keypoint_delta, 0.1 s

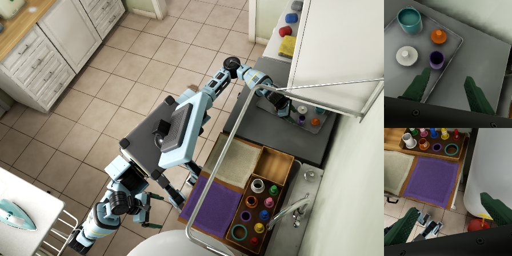R -344 1279 306, 58 82 0, 0 0 -100, 110. L 328 1489 850, 55 82 -15, -26 -1 -97, 60. Base. Camera 1596, -14 87 48, 99 16 0

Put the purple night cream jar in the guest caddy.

R500500500 L518510515503500501502499502
